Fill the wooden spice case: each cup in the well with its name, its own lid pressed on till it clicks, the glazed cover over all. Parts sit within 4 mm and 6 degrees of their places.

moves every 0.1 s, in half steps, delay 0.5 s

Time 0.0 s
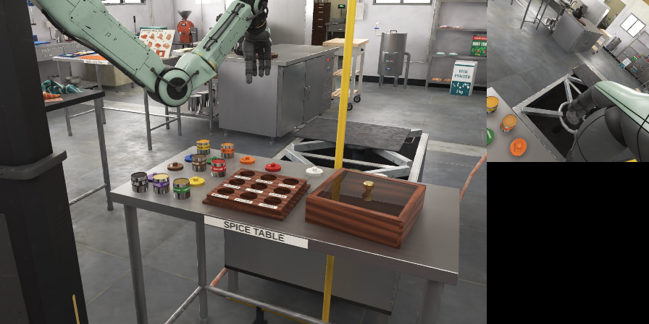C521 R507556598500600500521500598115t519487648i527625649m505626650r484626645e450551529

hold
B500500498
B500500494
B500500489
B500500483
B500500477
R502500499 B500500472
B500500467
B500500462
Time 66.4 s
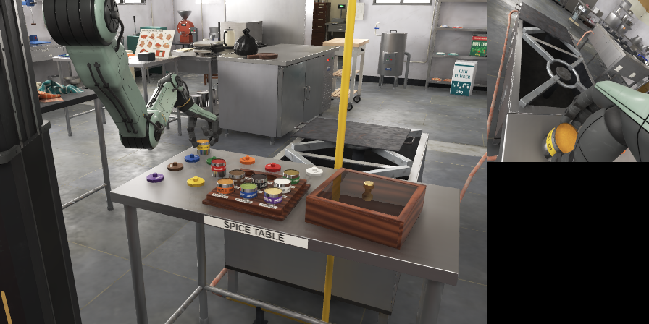C521 R461626638500600500588500548044t519523649i532586650m509586651r487548580e427584535

R518438469r500500497
R534444444r500501497
R547460425
R553472418r500501497
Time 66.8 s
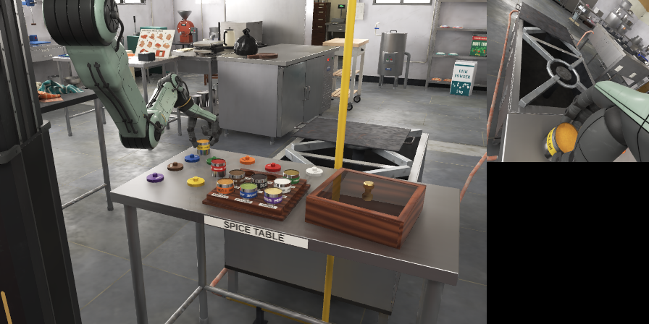C521 R461626638500600500588500548042t519525648i531586650m508586650r487548576e427584535

R553480414
R552484414r500501497
R552484414
R553484414
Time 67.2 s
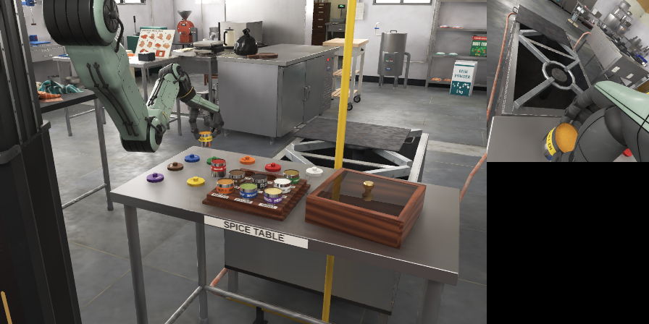C521 R465615631500600501588499548042t519525649i531585650m508586650r487549572e429586532

R553484414r500502499
R553486414
R553486414
R553486414
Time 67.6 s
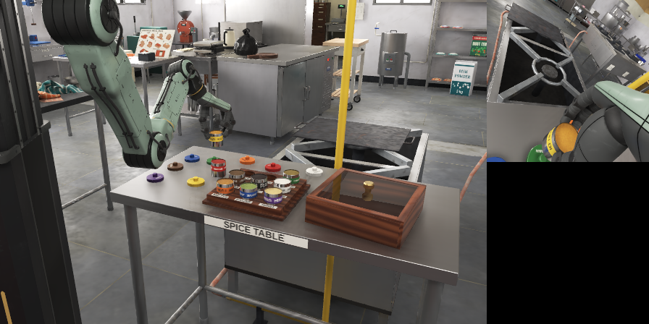C521 R476610612500600501588499548042t519525649i531585650m508586650r487550569e433594520

R553492416
R551500416
R541512430
R527526457
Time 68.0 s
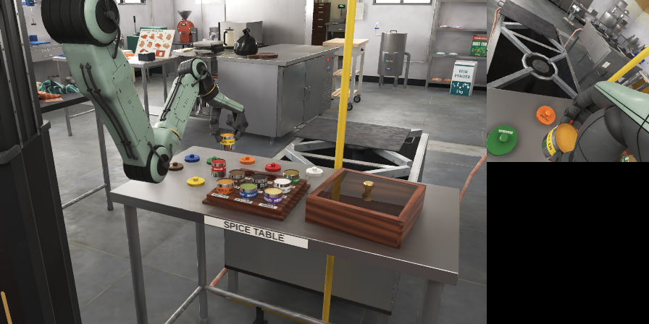C521 R487606593500600501588499548042t519525649i531585650m508586650r486552567e436598509

R513528480
hold
R500502500
hold
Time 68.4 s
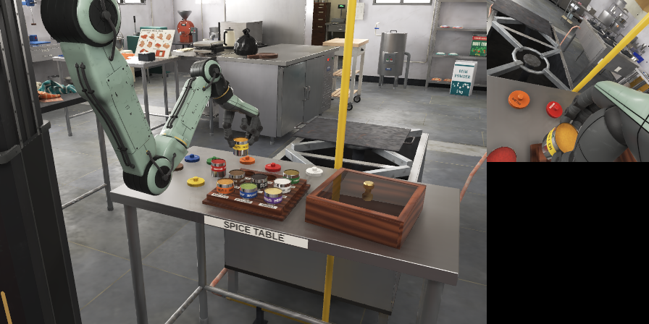C521 R499605574500600501588500548042t519525649i531585650m508586650r486552567e439602499

hold
R500516500
R500532502
R500538502
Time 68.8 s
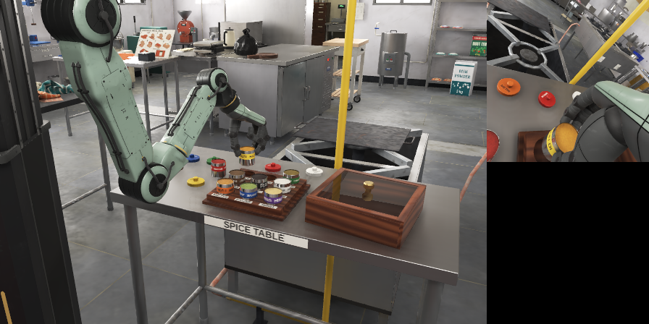C521 R502609568500600500588500548042t519525649i531585650m508586650r486552567e438603493

R500536500
R500532498
R500528498
R500522500
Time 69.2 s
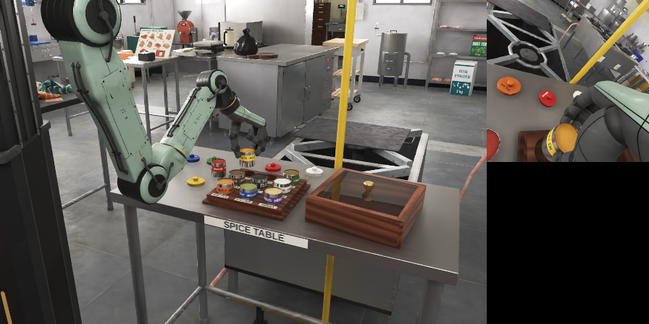C521 R502612568500600500588500548042t519525649i531585650m508586650r486552567e437604493

R500518500
R498512500
hold
hold
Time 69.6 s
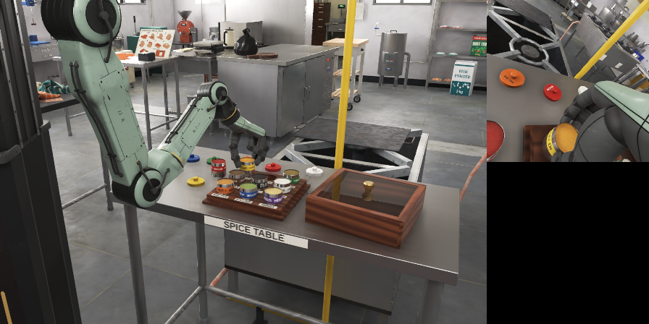C521 R502620568500600500588500548042t519525649i531585650m508586650r486552567e435605489

hold
R500498500t500510498i499495499m500495499
R500496500t501500500i500500501m500499500
Rt500499500i500501500m500501500
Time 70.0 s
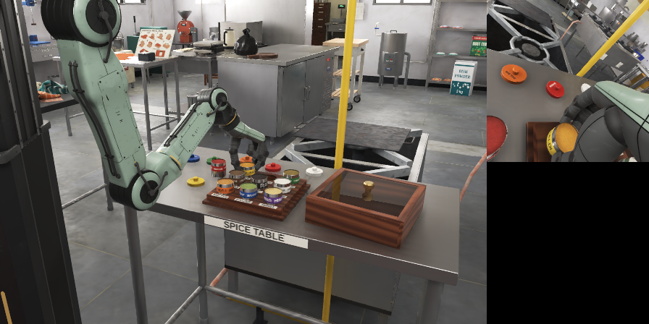C521 R502623568500600500588500548042t519525649i531585650m508586650r486552567e433605487

R500490502
R493466504t499500500i500501500m500501500
R481446512t500499500i500501500m500501500
R452454530t500496500i500505500m500505500r500500501
R423474547t500493500i500509500m500508500r500498505
R411490555t500490500i499511500m500510500r500498506
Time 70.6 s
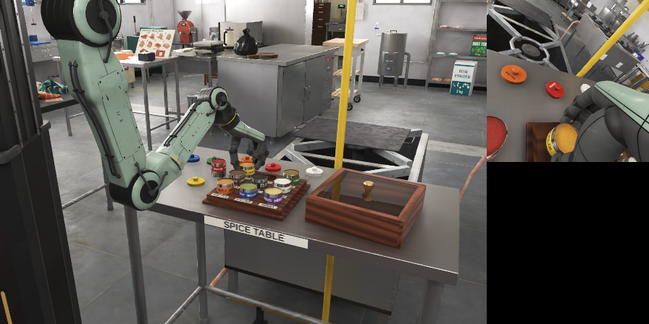C521 R502622568500600500588500548045t519522649i531587651m508587650r486552567e434605488

R415502554t500493500m500508500r500499506
R440520537t500497500r500499506
R469534519r500499506
R488526505r500498505
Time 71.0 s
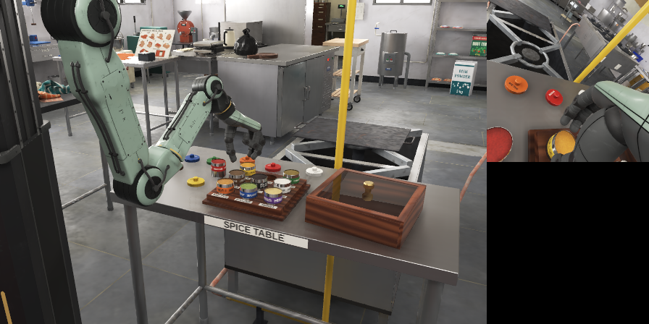C521 R495613573500600500588499548051t519520649i531590651m508590650r486552568e433604493

hold
R500500500
hold
R502504500t501502500i500499500m500498500
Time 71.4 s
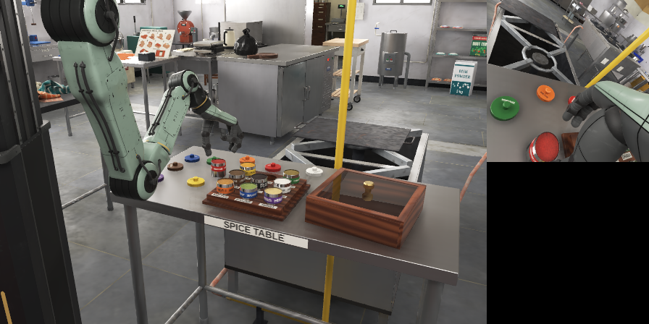C521 R480614583501600500588499548068t519512649i531599651m508599650r487550575e430604496

R502524500t501505500i500496500m500494500
R500542500t500509500i500493500m500491500
R500540498t500511500i500490500m500490500
R500526498t500511500i500489500m500489500
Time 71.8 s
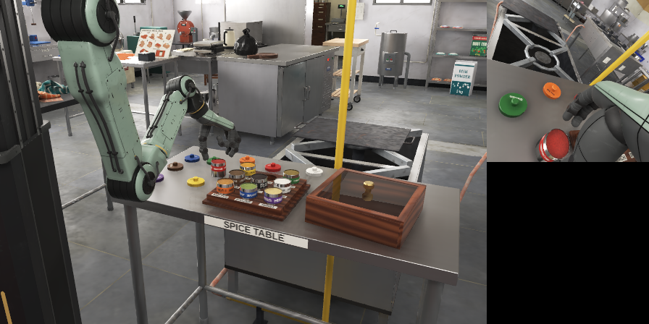C521 R478618583500600500588500548068t519513649i531599651m508600650r487548580e429604495

R500512500t500510500i500493500m500494500
Rt500496500m500500499
Rt500505499i500495499m500496499r500500499
Rt501513497i499492498m500493498r500500497
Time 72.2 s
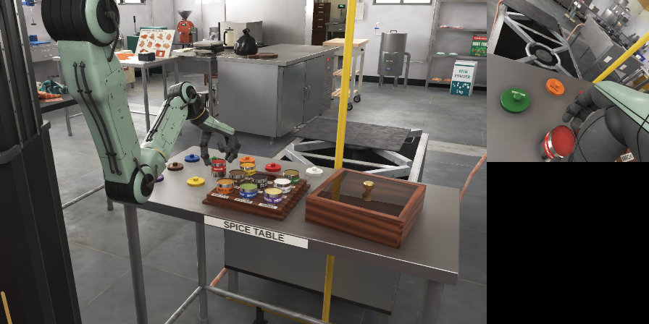C521 R478624583500600500588500548055t520519649i531594651m508593650r487548580e429605493

R500498500t502520496i499491498m500491498r500500496
R500490500
R502460499t502520496i499489498m499490497r500500496
R510430494
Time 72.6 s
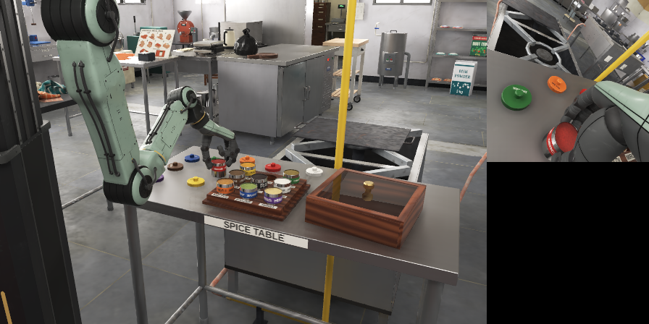C521 R478626583500600500588500548046t519523649i531587651m508588650r487548580e428605491

R528414484r500500497
R550418473r500501497
R573438460
R588462451r500501497
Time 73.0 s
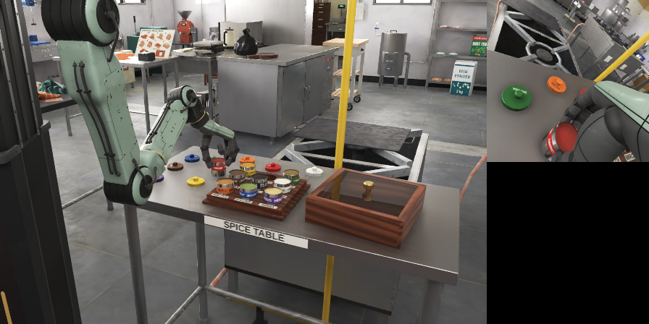C521 R478624583500600500588500548042t520525648i531586650m508586650r487548576e428605492

R593480448
R595490447r500501498
R593500448
R588510451
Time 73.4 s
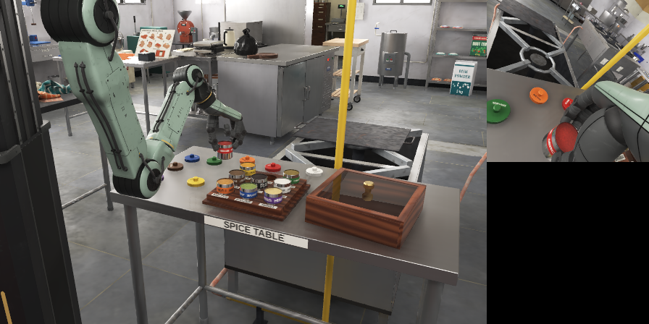C521 R489606577500600500588500548042t520525649i531586650m508585650r487549571e435602498

R562524463r500502499
R536534478
R514524491
hold
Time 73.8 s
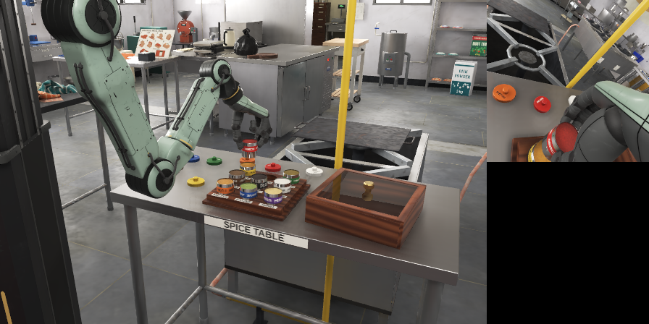C521 R507603567500600500588500548042t520525649i531586650m508585650r487550569e441602497

hold
hold
hold
R500516500
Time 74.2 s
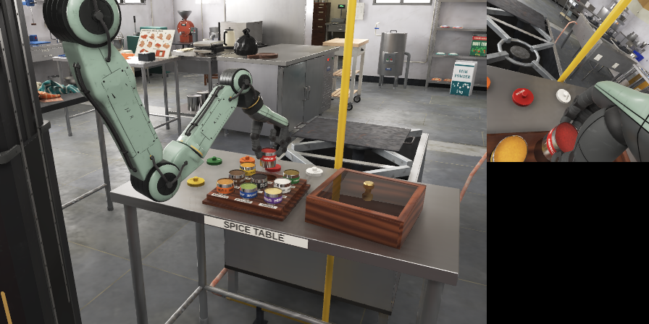C521 R519609560499600500588501548042t520525649i531586650m508585650r487552568e445602493

R500534500
R500538500
R500536500
R500530500
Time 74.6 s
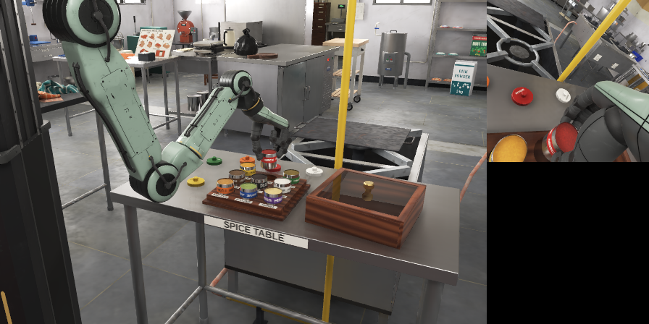C521 R519609560500600500588500548042t520525649i531586650m508585650r487552568e444602493

R498528500
R498524500
R500520500
R500510500
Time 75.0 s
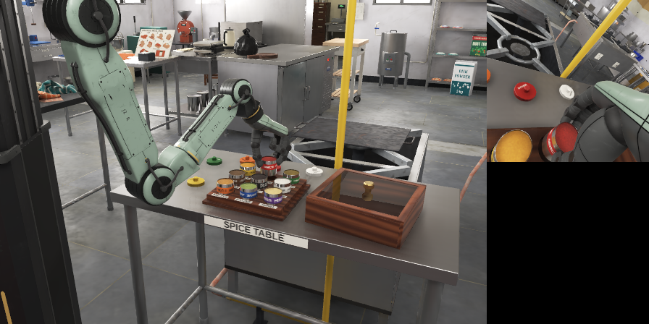C521 R519616560500600500588500548042t520525649i531586650m508585650r487552568e442603491

hold
hold
Rt501510498i499495499m500495499
R500498500t500499500i500499500m500499500
